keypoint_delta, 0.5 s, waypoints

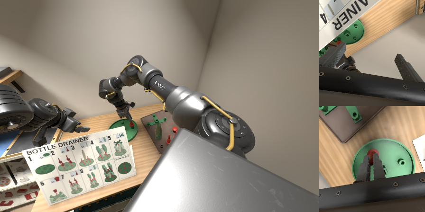R -209 587 527, 26 97 1, 5 0 -100, 8. L -387 394 333, -15 82 55, -83 -40 38, 110. Base. Head -55 41. Camera 709, 0 66 75, 100 0 0

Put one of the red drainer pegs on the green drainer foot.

R500520500500500493499500509 L500500500 B500500500 E501500
